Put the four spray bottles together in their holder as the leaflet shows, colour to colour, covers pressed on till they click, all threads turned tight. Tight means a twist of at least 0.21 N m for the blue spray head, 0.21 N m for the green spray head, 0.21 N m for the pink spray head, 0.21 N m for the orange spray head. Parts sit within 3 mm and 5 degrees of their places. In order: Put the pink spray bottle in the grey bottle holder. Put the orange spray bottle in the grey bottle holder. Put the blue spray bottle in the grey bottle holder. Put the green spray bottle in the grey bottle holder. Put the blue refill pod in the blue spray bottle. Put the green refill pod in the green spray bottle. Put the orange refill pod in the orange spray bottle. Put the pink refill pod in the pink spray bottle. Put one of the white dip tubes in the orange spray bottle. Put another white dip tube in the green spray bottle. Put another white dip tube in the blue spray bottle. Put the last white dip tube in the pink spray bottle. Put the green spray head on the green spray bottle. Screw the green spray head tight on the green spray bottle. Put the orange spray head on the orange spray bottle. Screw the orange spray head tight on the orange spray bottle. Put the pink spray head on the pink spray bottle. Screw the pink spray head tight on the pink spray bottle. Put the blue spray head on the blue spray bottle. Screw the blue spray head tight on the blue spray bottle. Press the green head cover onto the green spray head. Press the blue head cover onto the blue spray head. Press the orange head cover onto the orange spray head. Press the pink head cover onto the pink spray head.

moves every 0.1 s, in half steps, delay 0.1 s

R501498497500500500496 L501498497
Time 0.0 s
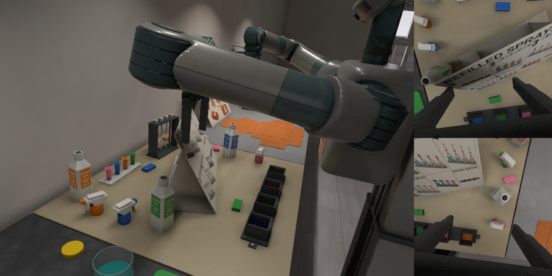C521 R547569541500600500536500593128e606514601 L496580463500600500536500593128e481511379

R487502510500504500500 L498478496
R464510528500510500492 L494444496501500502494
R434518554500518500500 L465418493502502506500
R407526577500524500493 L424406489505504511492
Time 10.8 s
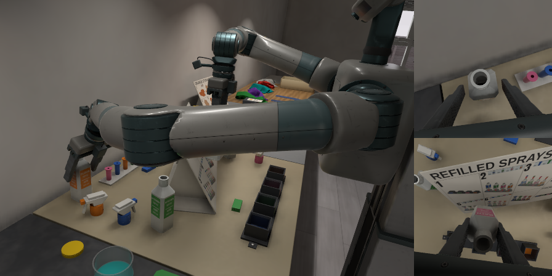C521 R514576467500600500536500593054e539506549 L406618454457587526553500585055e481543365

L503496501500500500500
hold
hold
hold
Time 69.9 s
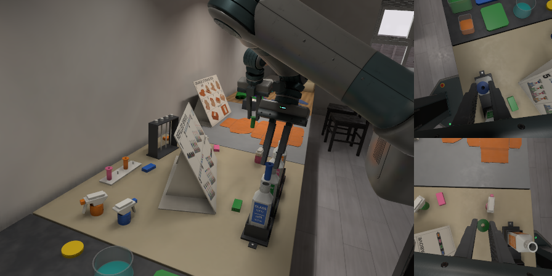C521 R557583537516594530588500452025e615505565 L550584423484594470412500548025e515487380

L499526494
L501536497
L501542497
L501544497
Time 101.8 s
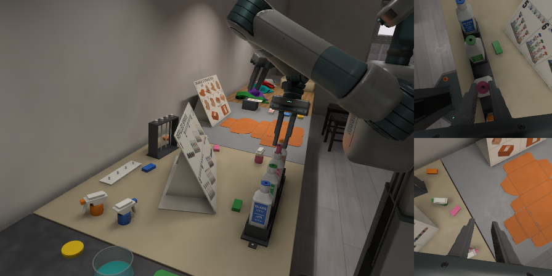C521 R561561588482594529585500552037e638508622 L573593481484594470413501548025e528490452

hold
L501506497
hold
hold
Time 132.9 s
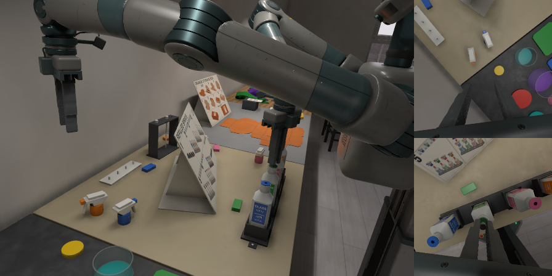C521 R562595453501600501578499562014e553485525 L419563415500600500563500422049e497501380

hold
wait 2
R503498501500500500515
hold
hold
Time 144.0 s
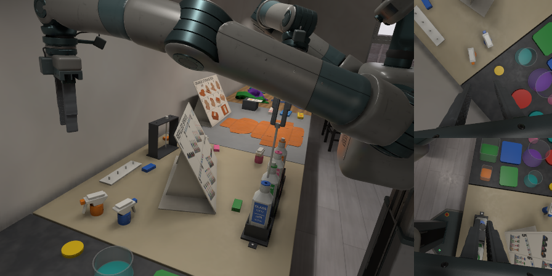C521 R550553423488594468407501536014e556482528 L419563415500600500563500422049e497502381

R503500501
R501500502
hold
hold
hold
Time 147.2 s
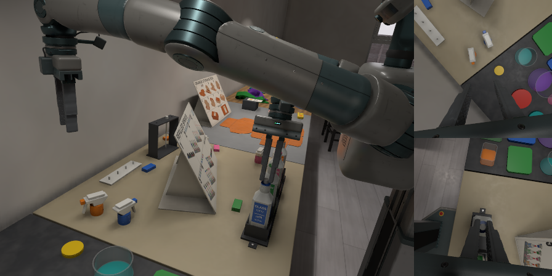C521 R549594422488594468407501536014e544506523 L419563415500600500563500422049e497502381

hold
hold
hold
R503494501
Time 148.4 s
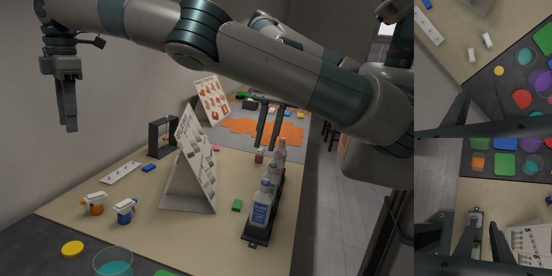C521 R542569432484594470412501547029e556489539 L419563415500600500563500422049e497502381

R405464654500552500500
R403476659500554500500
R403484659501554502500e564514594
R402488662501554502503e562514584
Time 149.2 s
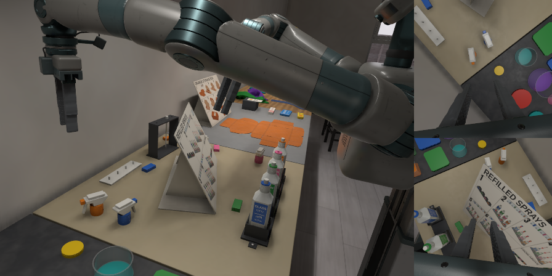C521 R512561480471594482450501587032e575492566 L419563415500600500563500422049e497501380

R402504663501554502500e526522535
R404508663501554502500
R404512663503554501500
R405514660503554501503
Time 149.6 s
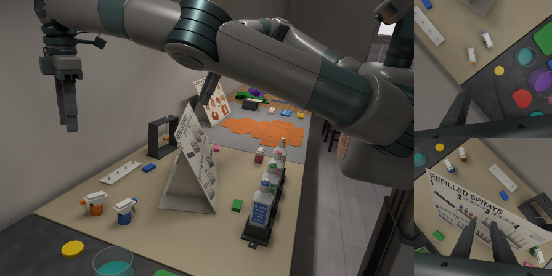C521 R497562505467594491477501597032e579496572 L419563416500600500563500422049e497501380

R403518661503554501500
R403520661501554502500e479528496
R405524660501554502500e471528488
R405526660503554501500
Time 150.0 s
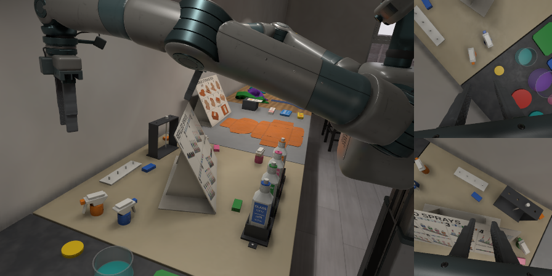C521 R482565529467594501505501600035e578500572 L419563416500600500563500422049e497501380

R408534657503554501500
R413550648503552501500
R425582625503544503500
R442610599503534503500
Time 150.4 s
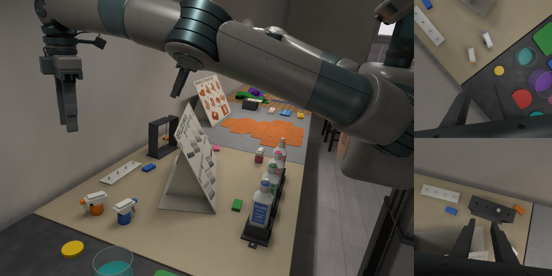C521 R467571553469594510533501594035e571506569 L419563416500600500563500422049e498501380

R462616564502522504500
R480602535
R492568512
R499536503
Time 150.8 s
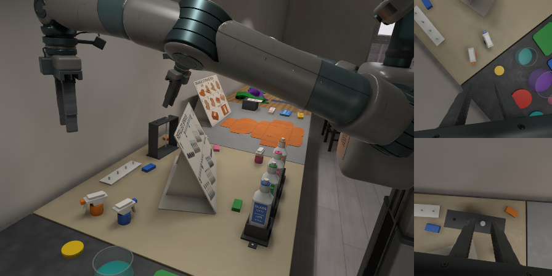C521 R461588564470594514544501590035e567516567 L419563416500600500563500422049e498501380

hold
hold
hold
hold
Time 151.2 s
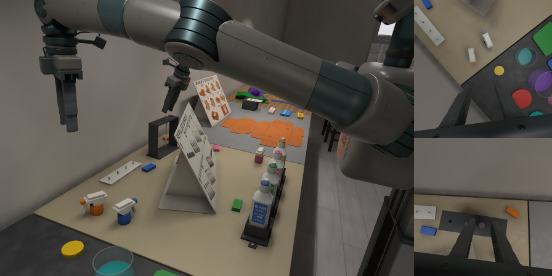C521 R461591564469594515544501590035e566517568 L419563416500600500563500422049e498501380

hold
hold
R503498497
hold
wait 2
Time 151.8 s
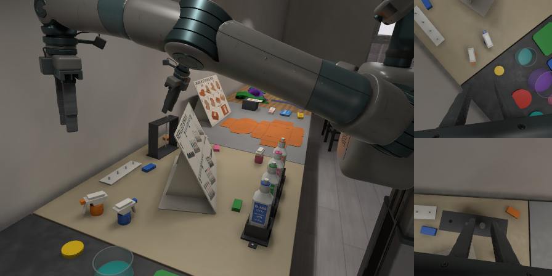C521 R461591564469594515544501590035e566517568 L419563416500600500563500422049e498501380

hold
R502512499
R502528499
R501538502
R501540502502502499500
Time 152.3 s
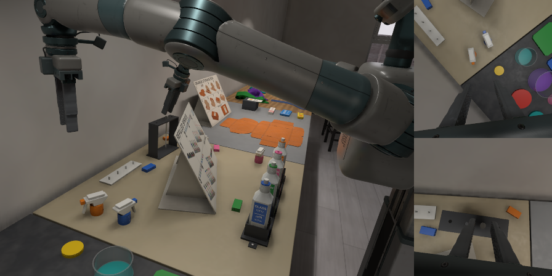C521 R461594564469594515544501590035e566519567 L419563416500600500563500422049e498501380

hold
R502514499
R504504498500500500500
hold
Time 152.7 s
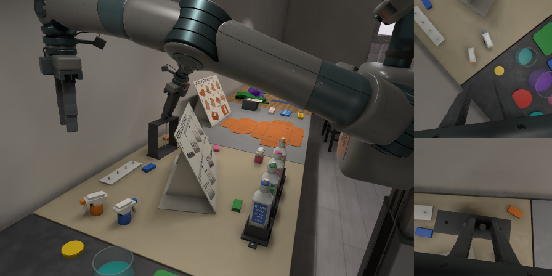C521 R460598564469594516545500589035e565521567 L419563416500600500563500422049e498501380

R504498498500500500478
hold
hold
hold
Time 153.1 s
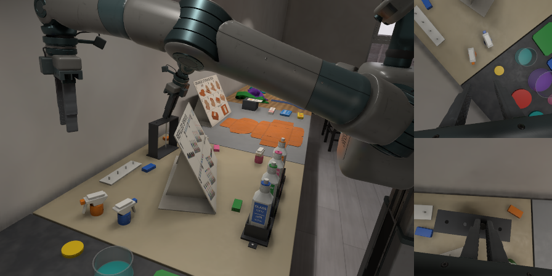C521 R461598564470594516545500589014e565521567 L419563416500600500563500422049e498501380

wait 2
R503466501
R503430501e498468490
R502384499e500442485
R504352498
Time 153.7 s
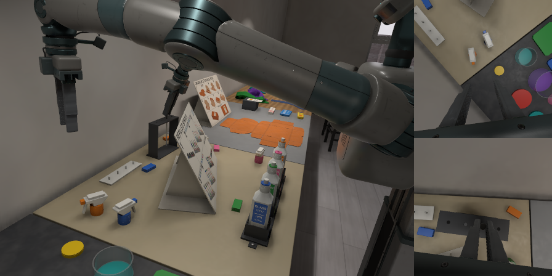C521 R460590564469594516545500589014e566516567 L419563416500600500563500422049e498501380

R504332498
R504322498
R504318498
R507318497
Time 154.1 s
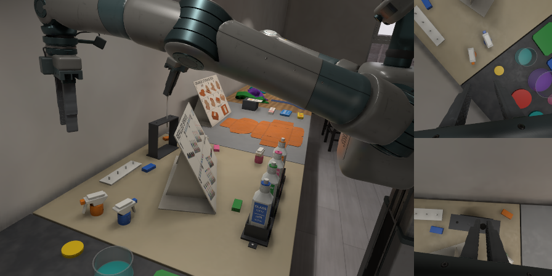C521 R460564564469594516545500589014e567504563 L419563416500600500563500422049e498501380

R518320490500506500500
R533326480500514500500
R557342460500528500500
R584364442500542500500e535410474
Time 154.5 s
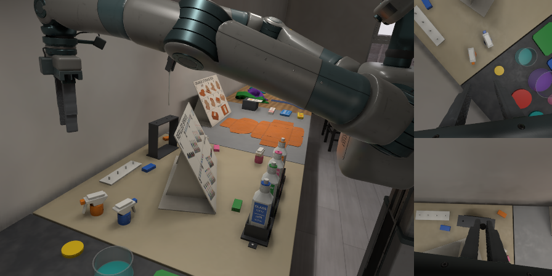C521 R464538562470594517550500587014e568491558 L419563416500600500563500422049e498501380

R610402422500554500500e550414490
R632438411500566500500e558420497
R644474404500572500500
R651500401499576498500
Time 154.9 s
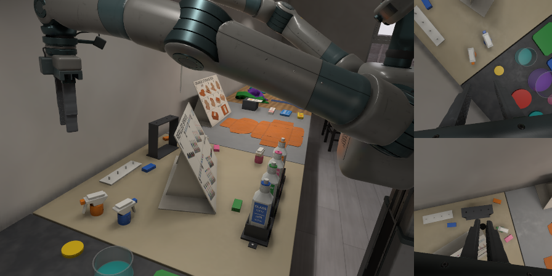C521 R481525549476594526574500567014e578478558 L419563415500600500563500422049e498501380

R652518398499576498500
R651526396499576498500e531454487
R653530395499576498500e526454480
R655530395497576499500e523454473
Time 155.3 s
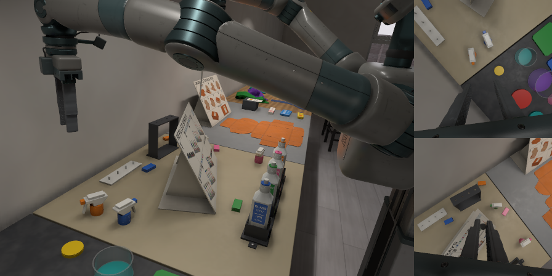C521 R503528533488594533594501533014e584470557 L419563416500600500563500422049e497501380

R654532393497576499500e519456468
R654534393497576499500e515458463
R654536391499576498500e511458459
R654536391499576498500e511458454
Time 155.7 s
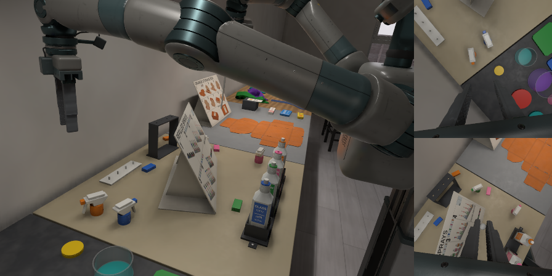C521 R526533517501594535600501494014e588462552 L419563415500600500563500422049e497502380

R654538391498576496500e512456451
R653540389497576497500e513456449
R653542389497578497500e514456446
R650542388497576499500e515456444
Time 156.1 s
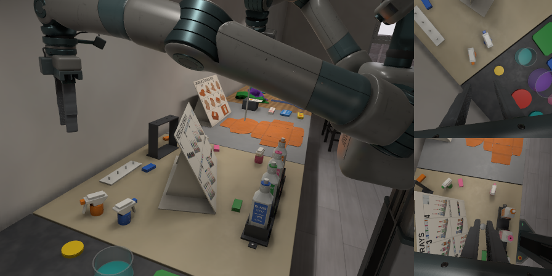C521 R549539500514594532590501456014e591454543 L419563415500600500563500422049e497502381

R645546392497574499500e514460442
R633552400497568499500e510464441
R602564424497552499500
R568568449497536499500
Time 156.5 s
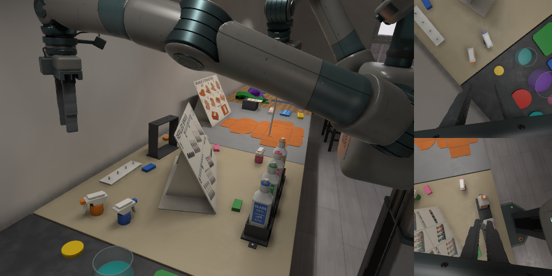C521 R569546485524594525569502428014e594447534 L419563415500600500563500422049e497502381

R537554474
hold
hold
hold
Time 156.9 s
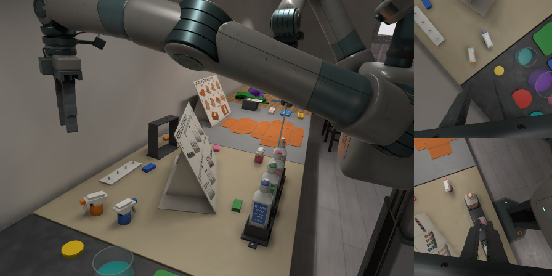C521 R573553482526594522563501422014e591448532 L419564416500600500563500422049e497502381

hold
hold
hold
hold
R502500504
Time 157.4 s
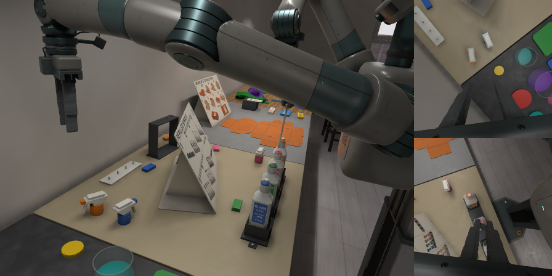C521 R573553481526594522563500422014e591448532 L419563415500600500563500422049e497502381

hold
R503502503
hold
hold
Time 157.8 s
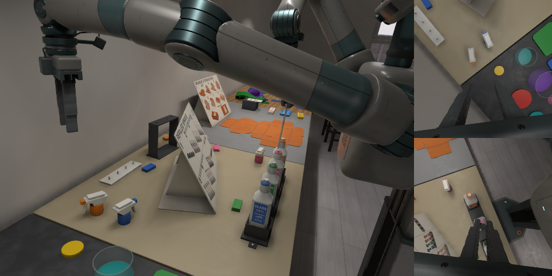C521 R573553482526594522563500422014e591448532 L419563415500600500563500422049e497501381

hold
R503498501
hold
R504500500502500499500
R507506501503500497500
R507512501
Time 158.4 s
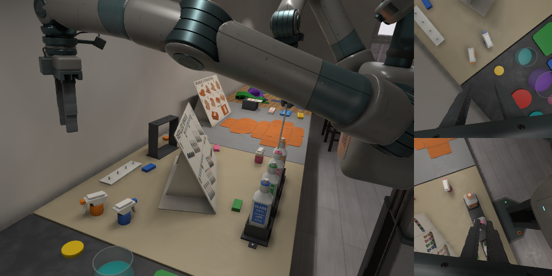C521 R573554482527594522563500422014e591448532 L419563415500600500563500422049e497501381

R507516501
R505520502
R505524502
R503522501
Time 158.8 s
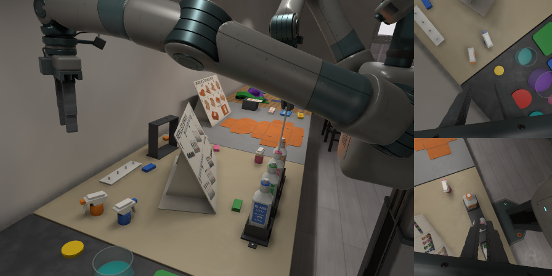C521 R574557482528593523563500422014e588449531 L419563415500600500563500422049e497501381

hold
R503506501
hold
hold
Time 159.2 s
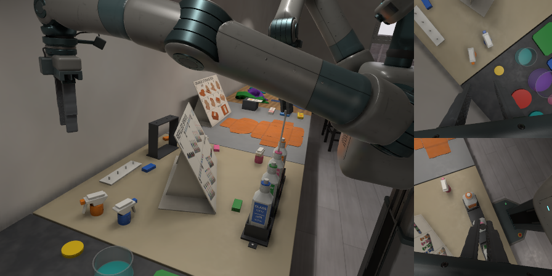C521 R574558482528593523563500422014e587450531 L419563415500600500563500422049e497501381

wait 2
R503530501e481510491
R503564501
R503602501
R503624501
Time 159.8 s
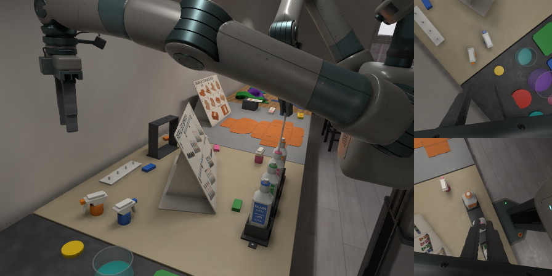C521 R574564482528593523563500422014e583452528 L419563415500600500563500422049e497502381

R503636501e410560458
R504636500
R504618500
R506594499
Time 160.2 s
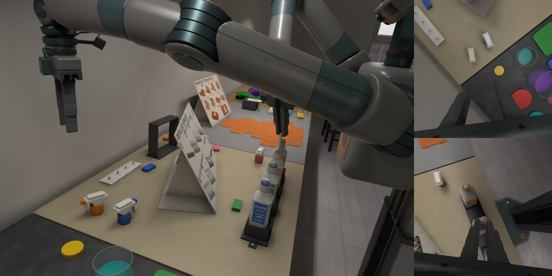C521 R573584482529593523562500422014e569461522 L419563415500600500563500422049e497502381

R504558500
hold
R503512501
hold
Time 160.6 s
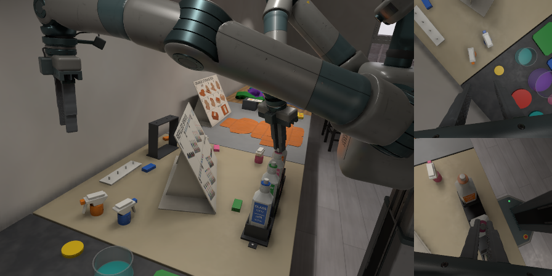C521 R574594482528593523563500422014e565465519 L419563415500600500563500422049e497501380

hold
hold
R503498501500500500515
hold
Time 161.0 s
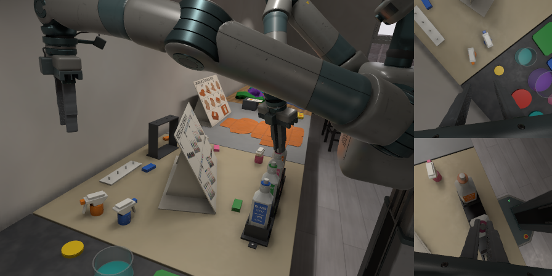C521 R574594482528593523563500422014e565465519 L419563415500600500563500422049e497501381

hold
hold
R503494501
R503468501
R500434504
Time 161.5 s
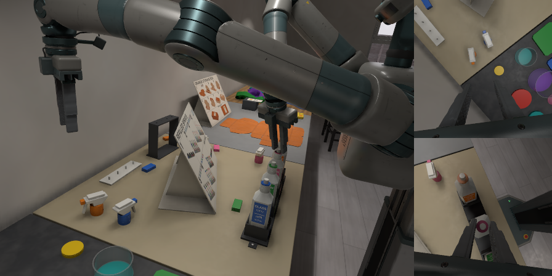C521 R574594482528593523563500422029e565465519 L419563415500600500563500422049e497501381

R490398517499500503500e570452557
R478378535497500503503e590448579
R456396569496502506500
R434432600492502508500
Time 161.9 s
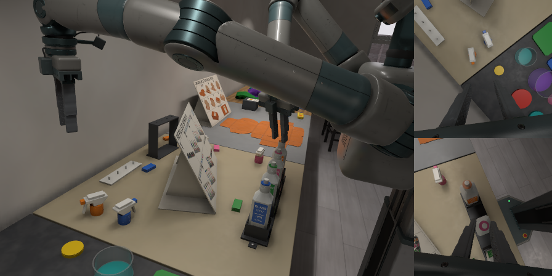C521 R571579485527594522563501422032e577457529 L419563415500600500563500422049e497501381

R417480622491502510500e547540635
R409520634491500510505e522582649
R406546636491500510500e509614653
R406558636494500511500e508628647
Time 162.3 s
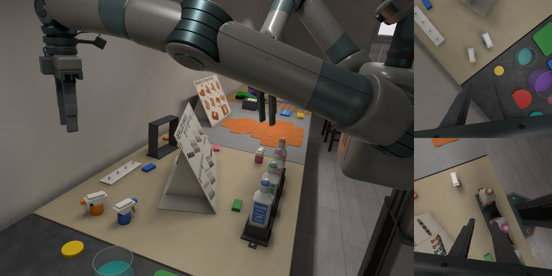C521 R559576502523596517562499422037e584465552 L419563416500600500563500422049e497502381

R406564636492502512500e513632633
R408564635493502514504e518634618
R408566637493502514500
R408566637495500513503
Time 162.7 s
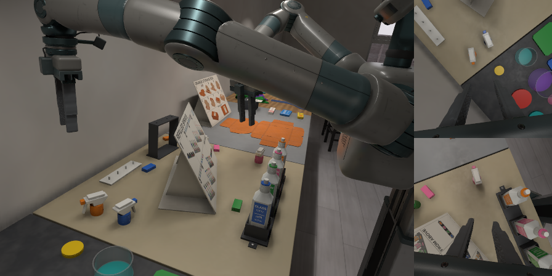C521 R544585522517598512561499421041e587485571 L419563416500600500563500422049e497501380

R406566636495500513500e518606568
R405564634493500514500e514604557
R405564634493500514500
R406564636493502514505
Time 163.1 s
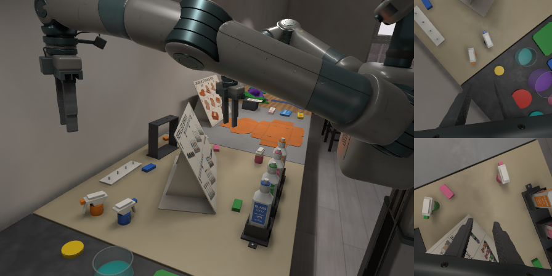C521 R529595543512599507561499421044e590500581 L419563416500600500563500422049e497501380

R406564636493502514500
R405564634493500514500
R409568628493500514500
R415574617495500513500e465574495
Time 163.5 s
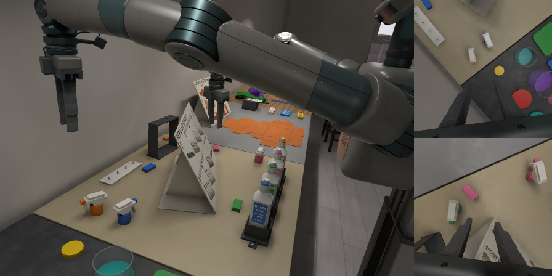C521 R515604563506600503561499420049e589512584 L419563416500600500563500422049e498501380

R437578586e463566490
R458574555499500509500
R478554525
R491530508
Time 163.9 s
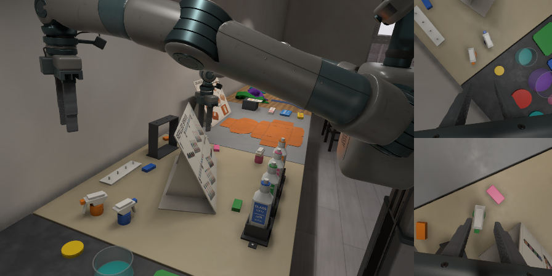C521 R505616577501600500560499420049e585520584 L419563416500600500563500422049e498501380

hold
hold
hold
R501500497500500500500
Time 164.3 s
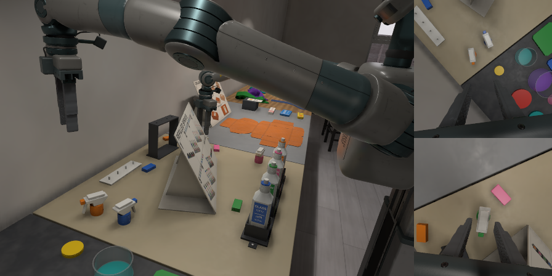C521 R504619578500600500560500420049e585521584 L419563416500600500563500422049e498501380

R502504499
R504522500500502500500
R507544501
R509562501
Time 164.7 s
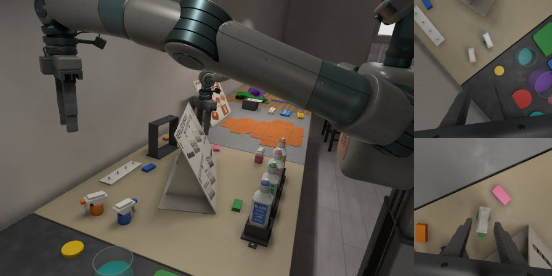C521 R504620578500600500560500420049e585523584 L419563416500600500563500422049e498501380

R507564501500502500500
R504548500
hold
hold
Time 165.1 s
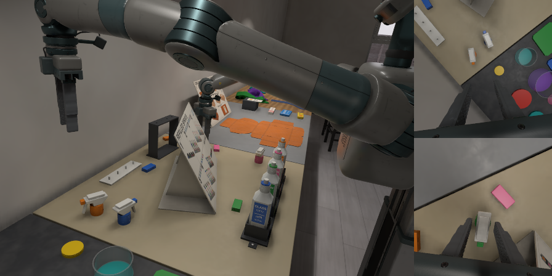C521 R505630578500600500559500420049e584528584 L419563416500600500563500422049e498501380

hold
hold
R502498499500500500460
R502498499500500500460
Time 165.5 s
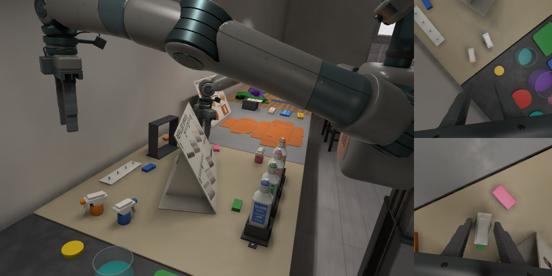C521 R505630578500600500559500419044e584528584 L419563416500600500563500422049e498501380

R502498499500500500460
R502498499500500500490
R502498499500500500490
R502498499500500500490
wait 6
R503496497
hold
hold
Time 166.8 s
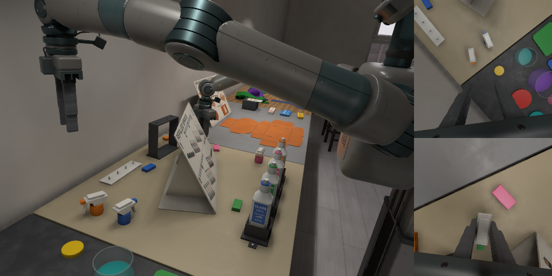C521 R505630578500600500559500419027e584528584 L419563416500600500563500422049e498501380

hold
R503464497500498500500
R508428492501494502500
R522386475501476502500e528434510
R543366453503456503500
